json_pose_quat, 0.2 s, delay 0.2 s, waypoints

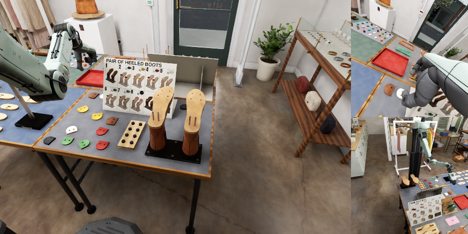R 717 320 226, -1 15 -99, 100 1 -1, 35, tips 20 19 140, 20 94 141, 8 52 88, -13 48 79. Base. Camera -103 -450 714, 73 21 -65, 29 -96 1
{"arm": {"position": [0.717, 0.320, 0.226], "rotation": [0.059, -0.702, -0.708, -0.051], "gripper": 0.035, "thumb": [0.020, 0.019, 0.140], "index": [0.020, 0.094, 0.141], "middle": [0.008, 0.052, 0.088], "ring": [-0.013, 0.048, 0.079]}, "base": [0.000, 0.000, 0.000]}

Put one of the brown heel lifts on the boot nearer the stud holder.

{"arm": {"position": [0.735, 0.351, 0.209], "rotation": [0.045, -0.703, -0.708, -0.041], "gripper": 0.039, "thumb": [0.019, 0.016, 0.140], "index": [0.019, 0.097, 0.141], "middle": [0.008, 0.052, 0.089], "ring": [-0.013, 0.048, 0.080]}, "base": [-0.001, 0.000, 0.000]}
